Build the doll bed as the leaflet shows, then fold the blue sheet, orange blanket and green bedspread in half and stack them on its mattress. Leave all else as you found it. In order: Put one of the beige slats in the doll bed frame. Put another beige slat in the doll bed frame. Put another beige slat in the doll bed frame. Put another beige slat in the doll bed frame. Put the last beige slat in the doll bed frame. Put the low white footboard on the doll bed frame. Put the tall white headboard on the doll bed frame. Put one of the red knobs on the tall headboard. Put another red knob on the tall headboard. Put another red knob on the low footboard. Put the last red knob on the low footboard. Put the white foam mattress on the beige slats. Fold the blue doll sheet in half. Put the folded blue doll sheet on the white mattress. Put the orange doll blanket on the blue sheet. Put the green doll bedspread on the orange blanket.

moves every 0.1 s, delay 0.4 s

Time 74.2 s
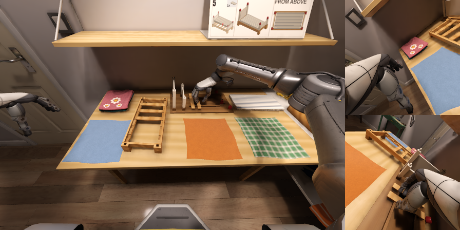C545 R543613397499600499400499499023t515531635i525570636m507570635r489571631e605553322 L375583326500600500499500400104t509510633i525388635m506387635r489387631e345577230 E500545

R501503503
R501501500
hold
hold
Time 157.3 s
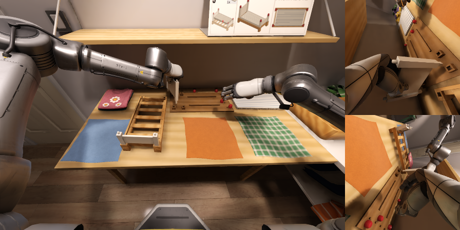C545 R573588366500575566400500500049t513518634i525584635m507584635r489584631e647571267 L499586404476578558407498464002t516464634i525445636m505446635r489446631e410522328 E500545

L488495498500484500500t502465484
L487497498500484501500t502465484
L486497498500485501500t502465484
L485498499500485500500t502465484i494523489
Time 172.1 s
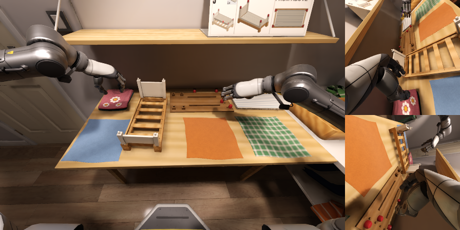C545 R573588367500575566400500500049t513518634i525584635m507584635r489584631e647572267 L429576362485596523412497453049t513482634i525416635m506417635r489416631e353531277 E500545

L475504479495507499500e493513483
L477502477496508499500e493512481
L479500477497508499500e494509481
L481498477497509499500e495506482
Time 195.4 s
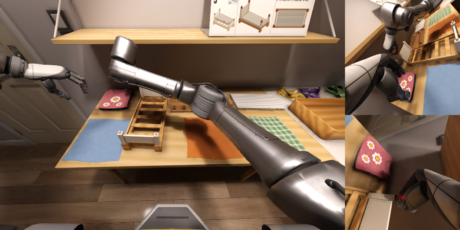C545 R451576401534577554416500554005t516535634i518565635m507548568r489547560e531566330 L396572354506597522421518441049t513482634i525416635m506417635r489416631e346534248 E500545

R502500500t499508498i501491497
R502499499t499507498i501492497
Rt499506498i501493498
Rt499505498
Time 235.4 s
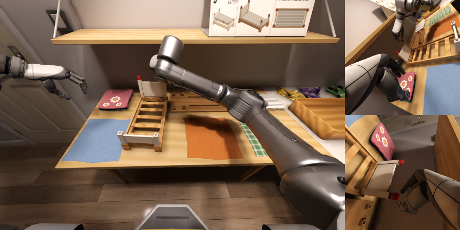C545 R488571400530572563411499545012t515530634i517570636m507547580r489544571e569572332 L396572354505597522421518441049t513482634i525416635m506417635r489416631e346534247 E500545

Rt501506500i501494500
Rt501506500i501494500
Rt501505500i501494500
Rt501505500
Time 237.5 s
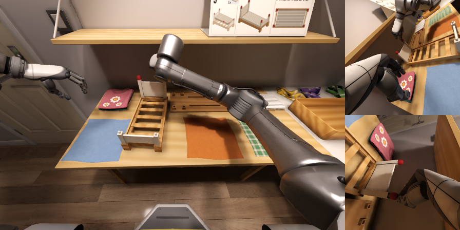C545 R488571400530572563411499545000t517543634i518556636m507547575r489545566e569572332 L396572354506597522421518441049t513482634i525416635m506417635r489416631e346534247 E500545

R501504500t503529487i505472486m500500497
R502505500t503528488m500501497r500501497
R502505500t503528488
R502506500t503527487m500501498r500501498
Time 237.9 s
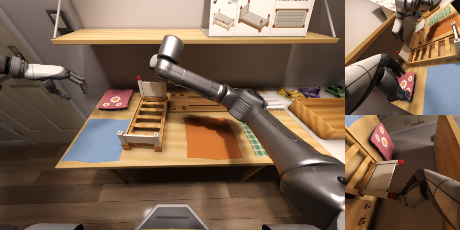C545 R488572400530572563411498545000t518544634i518555635m507547572r489545564e569573332 L396572354506597522421518441049t513482634i525416635m506417635r489416631e346534248 E500545

R502506500t503527487i505471485
Rt503527487
Rt503527487
Rt503527487
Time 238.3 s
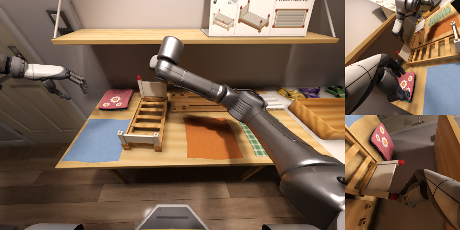C545 R488572400530571563411498545000t518545634i519555636m507548569r489546561e569573332 L396572354506597522421518441049t513482634i525416635m506417635r489416631e346535248 E500545

Rt503527487
Rt503527487
R502506500t503527487
R502507500t503527487
R502507501t503527487
R502508501t503527487
R502508501t503527487
R502508500t503527487
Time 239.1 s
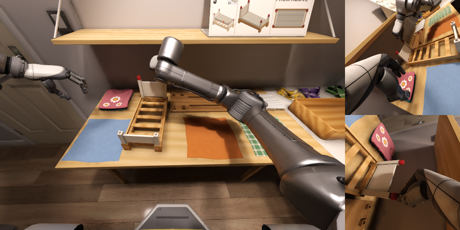C545 R488573400530571563411498545000t518545634i518555636m507549568r489547560e569574332 L396572354506597522421518441049t513482634i525416635m506417635r489416631e346535248 E500545

R502508500t503527487
R502509501t503527487
R502509501t503527487
R502510501t503527487
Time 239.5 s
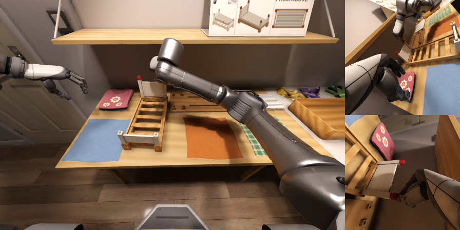C545 R488574400530571563411498545000t518545634i518555636m507549568r489547560e569574332 L396572355505597522421518441049t513482634i525416635m506417635r489416631e346535248 E500545

R502511501t503528487
R501511501t503528487
R501511501t503528487
Rt503528487
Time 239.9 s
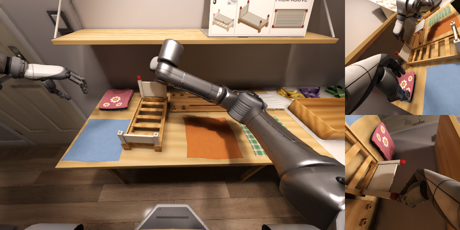C545 R488574400530571564411498545000t518545634i518555635m507549568r489547560e569575332 L396572355505597522421518441049t513482634i525416635m506417635r489416631e346535248 E500545

Rt503528487
Rt503528487
Rt503528487
R501512501t503528487
R501513501t503528487
R501514501t503528487
Rt503528487
Rt503528487
Rt503528487
Rt503528487
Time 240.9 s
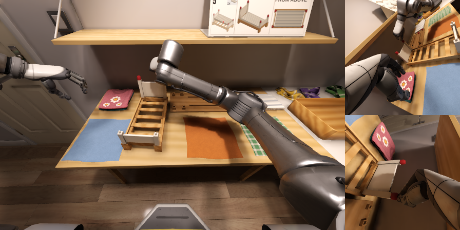C545 R488574401530571564411498545000t518545634i518555635m507549568r489547560e569575332 L396572355505597522421518441049t513482634i525416635m506417635r489416631e345535249 E500545

Rt503528487
Rt503528487
R502513502t503528487
R502510502t503528487
R501506501t503528487
R502503501t503528487
R503499500t503528487
R504495498t503527487i505472486 L501499498
R510493495500501500500t502520492i504480491m500499502r500499502 L501499496500501501500
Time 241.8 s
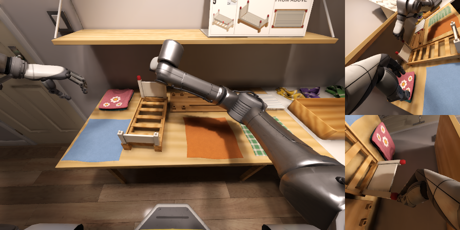C545 R488574401530571563411498545000t518545634i518555635m507549568r489547560e569574332 L396572355506597522421518441049t513482634i525416635m506417635r489416631e346535249 E500545

R517493491500502500500t501508497i501492497m500499506r500499506 L502499494500503501500
R523496487499503500500t499496500i499505500m500499511r500497509 L503499492500504501500
R527499485499503500500t500498500i500503500m500500510 L502500491500505501500
R530501486498504500500t499496500i499505500r500499505 L502500490499506501500
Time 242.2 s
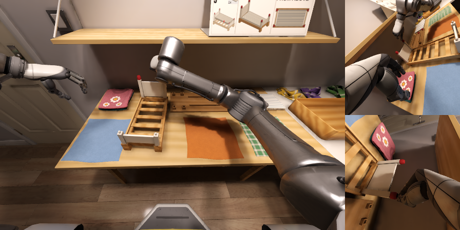C545 R490572399531572563411499545000t518545634i518555636m507548568r489547561e571573331 L396572354505597522421517442049t513482634i525416635m506417635r489416631e346534247 E500545

R533504487496505501500t500498500i500502500r500500503 L502500489499507502500
R536508489494506503500t499495500i499505500 L503500489499507502500
R539512490493506504500t500498500i500502500 L503500489499507502500
R540514491492506505500t499495500i499505500 L503500489499506502500
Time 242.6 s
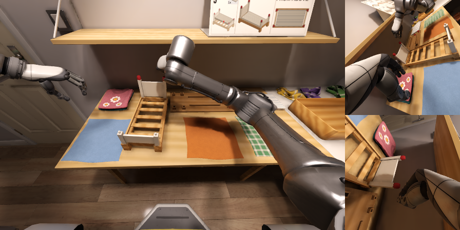C545 R501572394533573560413499549000t517542634i518559636m507547580r489544570e579575329 L397573351505598521416516448049t513482634i525416635m506417635r489416631e346535247 E500545

R541514492491507506500t500498500i500502500 L502500489500506502500
R541515492491507506500t499495500i499505500 L502500489499507502500
R541515492491507506500t500499500i500502500 L502500489499507502500
R541515493491507506500t499496500i499505500 L503500490499506501500
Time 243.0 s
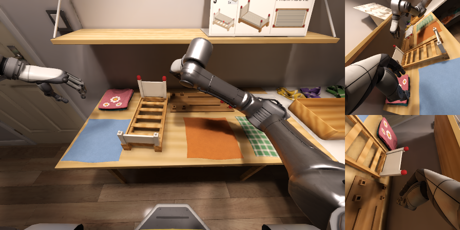C545 R517577389533580550417499556001t517538634i517563635m507548580r489544572e591580324 L397573347504598519411513457049t513482634i525416635m506417635r489416631e345536246 E500545

R541515493492507507500t500499500i500502500 L503501489499506501500e500500501
R541515494492507507500t499495500i499505500 L502500489499507502500e500500501
R541514496492507506500t500498500i500501500 L502500489499507502500
R540513499493506506500t499495500i500504500 L502500489500506502500
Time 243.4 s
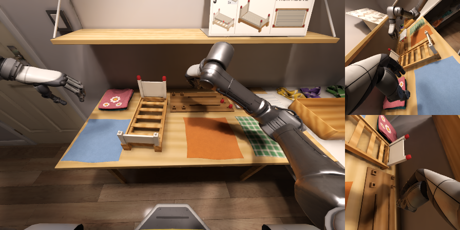C545 R535584385529589535424500565006t516535634i517566635m507548580r489544572e603586316 L398573343504598518407510466049t513482634i525416635m506417635r489416631e345537246 E500545

R539512502494506506500t500499500i500501500 L503500489500506502500
R538511504494507506500t499496500i499505500 L503500489499507502500
R538511505494507506500t500499500i500502500 L502500490499507502500
R538511505495506507500t499496500i500505500 L502501490499506502500
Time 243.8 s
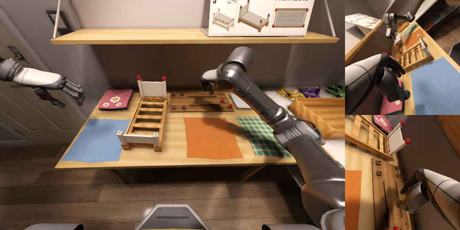C545 R552591383522595522431500572012t515531634i516570635m507548580r489544572e614590306 L399574339503598517403507475049t513482634i525416635m506417635r489416631e345537246 E500545

R538511505496506507500t500499500i500501500 L503500489499506502500
R538511505495507506500t500496500i500504500 L503499489499507502500
R538511505495507506500t500498500i500501500 L502500489499507501500
R536511505495506506500t499495500i500505500 L502501490499506501500
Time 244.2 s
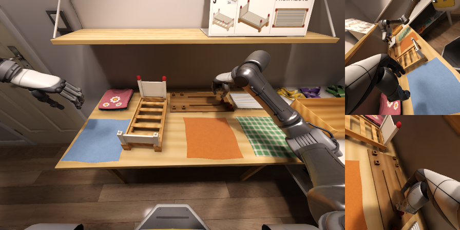C545 R568597385514598511438500578016t515528634i516573635m507548580r489544572e621592299 L399574335502599516401504485049t513482634i525416635m506417635r489416631e345538246 E500545

R532509504496505505500t499495500i500505500 L502500490499505502500
R526508503497504504500 L502500492500504501500
R518505502498503503500 L501500494500503501500
R509501501
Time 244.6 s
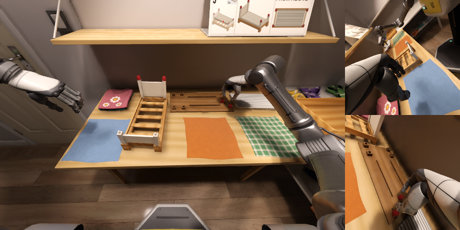C545 R584602387505600503446500584021t514525634i517577635m507548580r489544572e626592293 L400575331501599515400502495049t513482634i525416635m506417635r489416631e344539246 E500545

Rt500499500
hold
hold
hold
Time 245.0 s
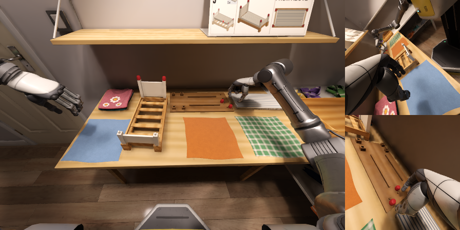C545 R592604388500600499450501586027t514521634i517581635m507548580r489544572e627592292 L401575330500599515400500500049t513482634i525416635m506417635r489416631e344539246 E500545

hold
R500500499
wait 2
R500499500
hold
R500499499
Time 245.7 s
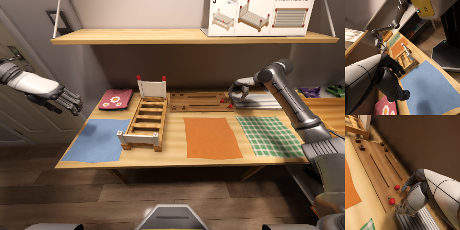C545 R592605388500600499450501586028t514520634i517581635m507548580r489544572e627592292 L401575330500599514400500500049t513482634i525416635m506417635r489416631e344539246 E500545

R500501499
R500503499
R500507499t500501500i500499500
R499511499
R499514500t500502500i500498500
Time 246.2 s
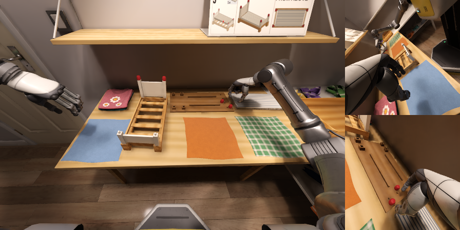C545 R592605388500600499450501586028t514520634i517581635m507548580r489544572e627592292 L401575330500599514400500500049t513482634i525416635m506417635r489416631e344539246 E500545

R499514500t501508499i501492499m500499498r500500498
R500513499501501500500t500501500i500499500m500499500r500499500
R500513499
R500513499500500500500r500500501
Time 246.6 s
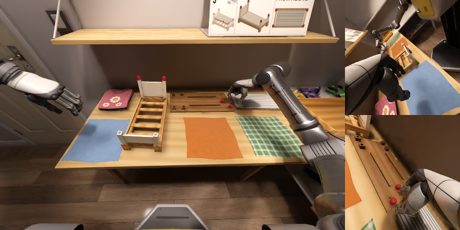C545 R591609388500600499450501586027t514521634i517580635m507548580r489544572e626594291 L401575330500599514400500500049t513482634i525416635m506417635r489416631e344539246 E500545

R500511499t500499500
R501509499
R501507499
R500504499
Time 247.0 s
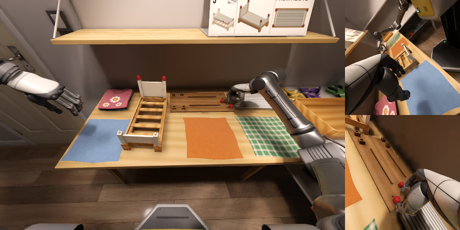C545 R591615388500600500450500587023t514523634i517578635m507547580r489543571e626597289 L401575330500599514400500500049t513482634i525416635m506417635r489416631e344539246 E500545

hold
hold
hold
Rt501503500i500497500
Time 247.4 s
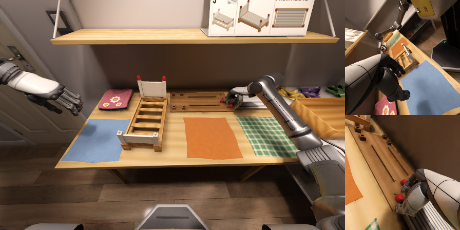C545 R591619388500600500450500587024t514523634i517579635m507547580r489544572e625599288 L401575330500599514400500500049t513482634i525416635m506417635r489416631e344539246 E500545

R501499498t500503500
Rt500507499i500493499m500500498r500500498
Rt500501500i499498500m500501500r500500499
Rt500502500i500498500
Rt500505499i501494499m500500499r500500499
Rt500501500i500498500m499500501r500500501
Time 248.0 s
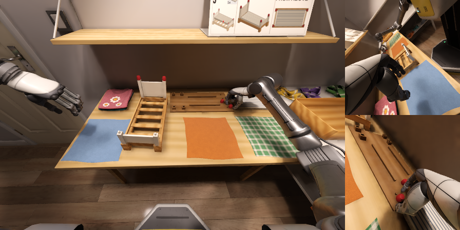C545 R591619388500600500450500587020t514525634i517576635m507547580r489544571e626599288 L401575330500599514400500500049t513482634i525416635m506417635r489416631e344539246 E500545

hold
Rt500502500i500497500m499500500r500500501
Rt500500501i499500500m500500501
Rt500502500i500497500m501500500
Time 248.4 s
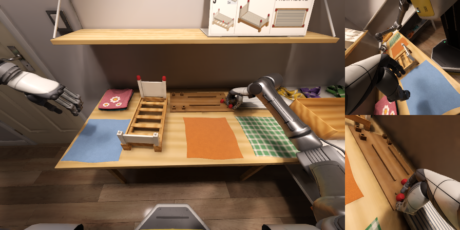C545 R591619388500600500450500587013t515530633i517570635m507547579r489544570e626599288 L401575330500599514400500500049t513482634i525416635m506417635r489416631e344539246 E500545

Rt500499501i500502501m500500501
Rt500503500i500497500
Rt501504500i500495500
Rt501505500
Rt501504500i500496500
Rt500503499i500496499
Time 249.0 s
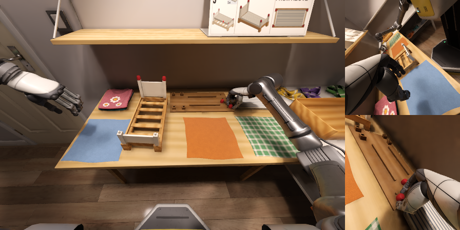C545 R591619388500600500450500587013t515530634i517571636m507547580r489544571e626599288 L401575330500599514400500500049t513482634i525416635m506417635r489416631e344539246 E500545

Rt500507498i501492498m500500497r500500497
Rt501510497i502490496
Rt501510497m500500496r500500497
Rt501512497i502489497m500500497r500500497
Rt501512497m500500497r500500497
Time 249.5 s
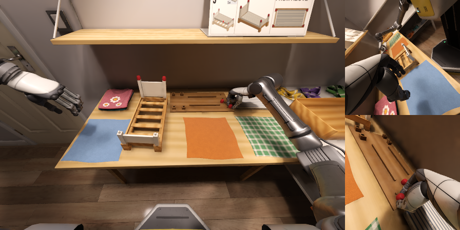C545 R591619388500600500450500587008t516533634i517567636m506547580r489544571e626599288 L401575330500599514400500500049t513482634i525416635m506417635r489416631e344539246 E500545

Rt501511497i501489497m500500497r500500497
Rt501511497m500500497r500501497
Rt501511497m500500497r500501497
hold
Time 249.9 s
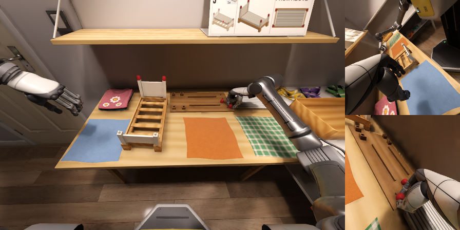C545 R591619388500600500450500587007t516534634i517567635m507547576r489544567e626599288 L401575330500599514400500500049t513482634i525416635m506417635r489416631e344539246 E500545

Rt500509498i501491498m500500497r500501497
Rt500506499i500494499r500501498
Rt500505499i500495499m500501499r500501500
R501498499i501495498r500500502
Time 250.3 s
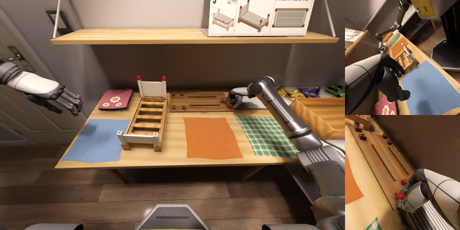C545 R591619388500600500450500587007t516534634i517566635m507547572r489545563e626599288 L401575330500599514400500500049t513482634i525416635m506417635r489416631e344539246 E500545

R501496499m500500501
R500491499
R500487499
R499485498
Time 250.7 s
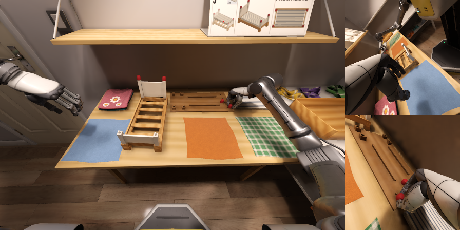C545 R591619388500600500450500587008t516533634i516567636m507548570r489546561e626599288 L401575330500599514400500500049t513482634i525416635m506417635r489416631e344539246 E500545

R496483496500499500500
R490482493500497500500
R482482488500495500500t500506499m500500501r500500501
R475483483500494500500
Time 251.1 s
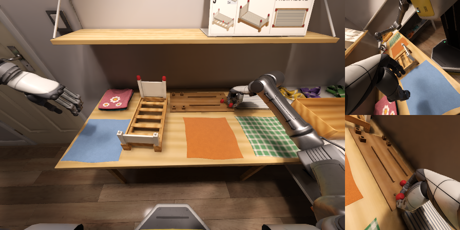C545 R591615388500600500450500587008t516533634i517567635m507547571r489545563e626597289 L401575330500599514400500500049t513482634i525416635m506417635r489416631e344539246 E500545

R469483480500493501500
R466483479500492501500t500508498i501493498
R465482478499491500500t500509498i501491498m500501499r500500499
R465482478499491500500t500510497i501490497m500501498r500501498
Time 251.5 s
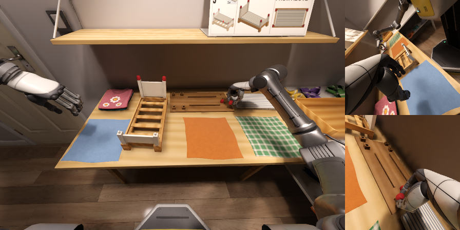C545 R585608384500600500446500584008t516533634i517567635m507547571r489545563e627595290 L401575330500599514400500500049t513482634i525416635m506417635r489416631e344539246 E500545

R465483478499492501500t501511497i502489497m500501497r500501497
R465483478499492501500t501512496i502488496e490500512
R465483478500491501500t501511497m500500498e488499514
R465484478499491501500t500511497e488497514
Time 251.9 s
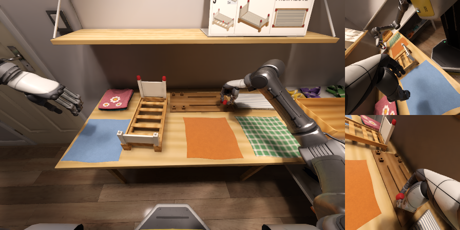C545 R570600375501600500436500577008t516534635i517567635m507548571r489545563e625593293 L401575330500599514400500500049t513482634i525416635m506417635r489416631e344539246 E500545

R465484478499491500500t500511497e487495516
R464487479500491500500t501512497
R463489480500491501500t501512497
R462489480499491501500t501512497
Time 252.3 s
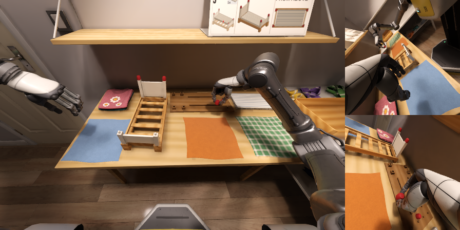C545 R554593366500600500427500568007t516534634i517566635m507549568r489546561e621592298 L401575330500599514400500500049t513482634i525416635m506417635r489416631e344539246 E500545

R462491480499491500500t501512497
R462491480500490500500t500511497i501490497r500500499
R462491480500490501500t500507498i501494499
R462490480500491501500t500506498i501495499m500500501r500500501e473498519
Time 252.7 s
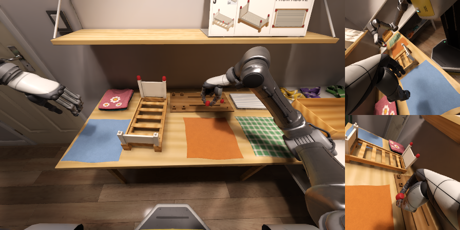C545 R538588357500600500418501557007t516534634i517566635m507548568r489546561e615591306 L401575330500599514400500500049t513482634i525416635m506417635r489416631e344539246 E500545

R463490480500491501500t500507498i501493498e472498518
R462491480500490501500t500505499i501494499m500500502r500499502e472496517 L501499498
R462491480499490501500t500505499i501493498m500499503r500499502e470494517
R463490480499491501500t500506498e468495516
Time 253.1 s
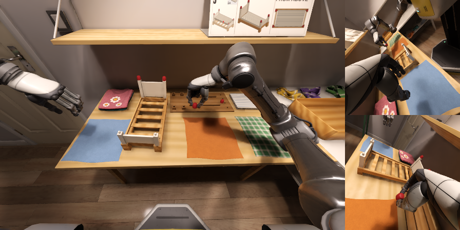C545 R521584349501600500411501545008t516534634i517567636m507548568r489546560e604588314 L401575330500599514400500500049t513482634i525416635m506417635r489416631e345539246 E500545

R463491480500491500500t500505498i501494498
R463492481501491500500t500506499i500495499r500500501
R464493482500491501500t500506499i500494499
R466495483500492501500t500507499
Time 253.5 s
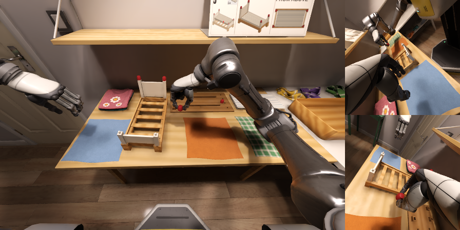C545 R503580341501600499405501531008t516533634i517567636m507548570r489545562e591586322 L401575329500599514400500500049t513482634i525416635m506417635r489416631e345539246 E500545

R468498485500493501500t500506498
R469499487500493501500t500505499i501494498m500500501
R470501488500493501500t499506499i501493498
R470502488500493501500t499506499e471502502
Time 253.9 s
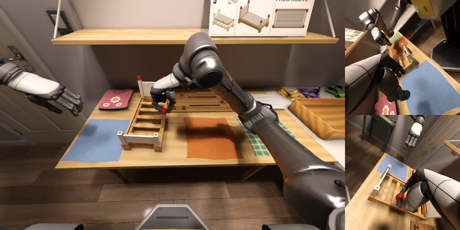C545 R487577333501600499402501518008t516533634i516567636m507547571r489545564e577582328 L401575329500599514400500500049t513482634i525416635m506417635r489416631e345539246 E500545

R470502488500494501500t500506498i501495498e470503501
R470501488500494501500t500506498
R471501488501494501500t500506498
R472502488501494501500t500506499i501494499e478495501
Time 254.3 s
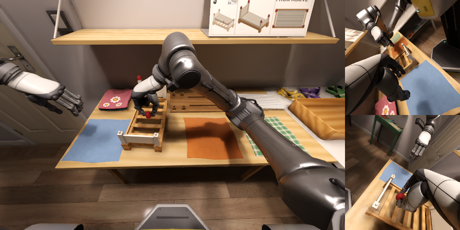C545 R473578328501600499400501507008t516533635i517567636m507547572r489545564e565581330 L401575329500599514400500500049t513482634i525416635m506417635r489416631e345539246 E500545

R474503489500494501500t500507498i501492498m500500499e485488503
R479504492500495501500t500508498i501491498m500501498r500500499e492484504
R486506495t500509497i501490497m500501497r500501498e498484504
R491507496500499501500t500510497i502489497e501489503
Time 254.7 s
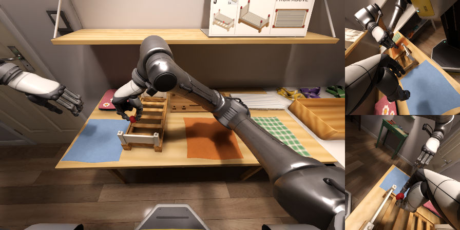C545 R459579323501600500400501498008t516534634i517567635m507547572r489545564e553579331 L401575329500599514400500500049t513482634i525416635m506417635r489416631e345539246 E500545

R494508497t500512497i502488497m500500498r500501498
R496508498t499508498i501492498
R496508498t499505499i500495499
R497506499t499505499m500500502r500499501
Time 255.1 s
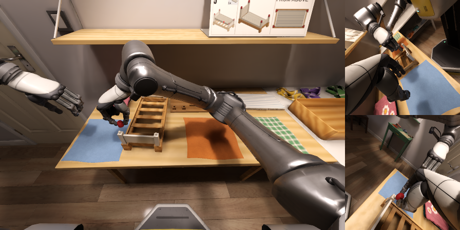C545 R450581320501600500400501492008t516534634i517567635m507548570r489546562e551572333 L401575329500599514400500500049t513482634i525416635m506417635r489416631e345539246 E500545

R498504499t499505499r500499502e501496501
R500503499t499506499m500500503e503492502
Rt499506498r500499502e502496501
Rt499506498
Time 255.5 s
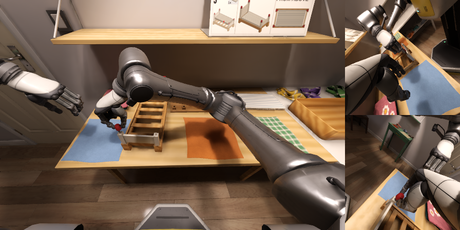C545 R447585320500600499400500491008t516533634i517567636m507548568r489547561e550574332 L401575329500599514400500500049t513482634i525416635m506417635r489416631e345539246 E500545

Rt499505498i501494498
Rt499505499
Rt499505499
Rt499506499
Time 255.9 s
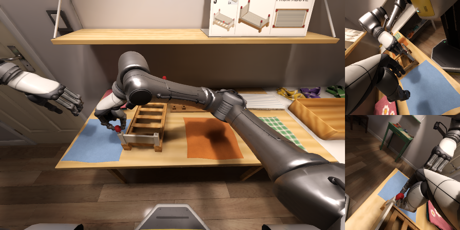C545 R447587320500600500400500492008t516533634i516567636m507548571r489545563e551572333 L401575329500599514400500500049t513482634i525416635m506417635r489416631e345539246 E500545

Rt499506499i501495499
Rt499506499
Rt499506499
Rt499506498
